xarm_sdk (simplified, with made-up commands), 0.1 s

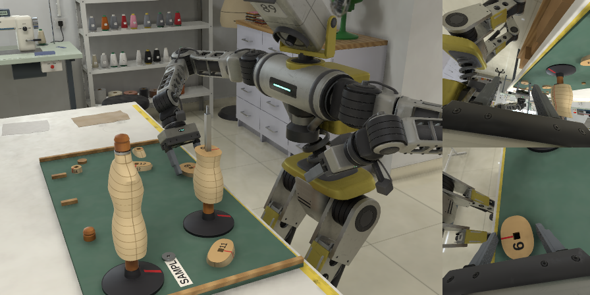R 311 -151 26, -8 61 -79, 99 14 0, 76. L 200 282 159, 0 -74 -67, 100 0 0, 65. Base. Camera 874 1023 613, -46 -81 -38, -87 49 0
right.set_servo_cartesian([311.0, -150.6, 26.4, 179.6, -37.9, 98.3])
right.set_gripper_position(590)
left.set_servo_cartesian([200.3, 281.6, 158.6, 179.8, 48.0, 89.8])
left.set_gripper_position(501)
base.move(0.0, 0.0, 0.0)

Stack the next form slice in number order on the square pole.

right.set_servo_cartesian([310.9, -150.8, 27.1, 179.6, -37.9, 98.0])
left.set_servo_cartesian([200.2, 281.6, 158.7, 179.8, 48.0, 89.8])
